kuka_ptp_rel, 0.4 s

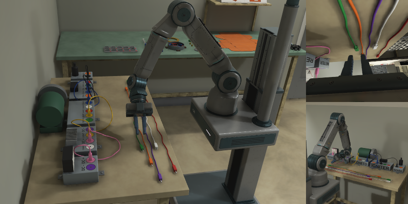R joints 6 34 5 122 70 51 31, 489 153 854, 4 76 -64, -100 6 0, 19. Torso joints 458. Base. Camera 715 1209 1580, -22 -85 -48, -97 22 5

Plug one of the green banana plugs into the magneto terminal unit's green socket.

PTP_REL {A1 -2.61, A2 5.50, A3 1.23, A4 -4.86, A5 -2.96, A6 0.17, A7 -0.64}
